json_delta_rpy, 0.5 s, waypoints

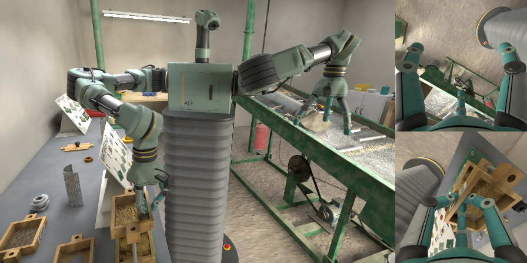R 545 -85 181, 1 -1 -100, 43 -90 1, 3, tips 0 -13 146, 5 5 144, -5 6 144. L 293 432 381, 0 0 -100, 0 -100 0, 142, tips 0 82 147, 71 -41 147, -71 -41 147. Base. Camera 1009 94 572, -94 -10 -33, -11 99 3

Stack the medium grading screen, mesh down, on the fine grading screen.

{"right": {"position": {"x": 0.6, "y": -1.2, "z": -14.8}, "rotation": {"roll": -0.1, "pitch": -0.3, "yaw": 0.0}, "grip": 0.15, "thumb": {"thumb_x": 0.0, "thumb_y": 24.8, "thumb_z": -15.0}, "index": {"index_x": -25.0, "index_y": -17.2, "index_z": -23.0}, "middle": {"middle_x": 24.6, "middle_y": -16.2, "middle_z": -21.9}}, "left": {"position": {"x": 0.0, "y": -0.1, "z": 0.1}}, "base": {"forward": 0.1, "left": 0.1, "turn_left": 0.0}}
